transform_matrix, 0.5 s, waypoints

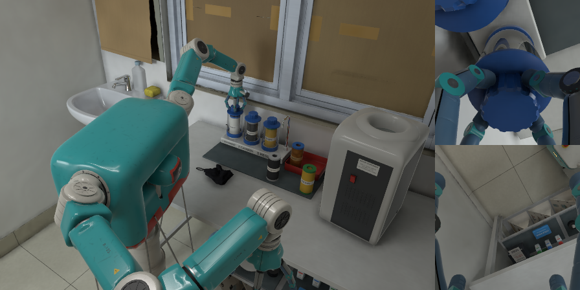R 478 -233 321, 0 0 -100, 0 100 0, 126, tips 0 -73 123, 72 0 123, 0 72 123, -72 0 123. L 114 799 206, 1 1 -100, 13 -99 0, 40, tips 0 26 122, 23 0 123, 0 -28 122, -31 0 123. Base. Camera 549 -751 1020, -27 79 -54, 95 33 0
right matrix: -1.000 -0.001 -0.001 0.478 -0.001 1.000 0.000 -0.233 0.001 0.000 -1.000 0.321; gripper: 0.126; thumb: 0.000 -0.073 0.123; index: 0.072 0.000 0.123; middle: 0.000 0.072 0.123; ring: -0.072 0.000 0.123
left matrix: 0.992 0.126 0.010 0.114 0.126 -0.992 0.005 0.799 0.010 -0.004 -1.000 0.206; gripper: 0.040; thumb: 0.000 0.026 0.122; index: 0.023 0.000 0.123; middle: 0.000 -0.028 0.122; ring: -0.031 0.000 0.123
base: 0.000 0.000 0.000

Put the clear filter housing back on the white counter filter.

right matrix: -1.000 0.000 -0.001 0.478 0.000 1.000 0.000 -0.233 0.001 0.000 -1.000 0.321
left matrix: 1.000 -0.006 0.012 0.110 -0.006 -1.000 -0.001 0.801 0.012 0.001 -1.000 0.206; gripper: 0.050; thumb: 0.000 0.032 0.122; index: 0.029 0.000 0.123; middle: 0.000 -0.033 0.122; ring: -0.036 0.000 0.123
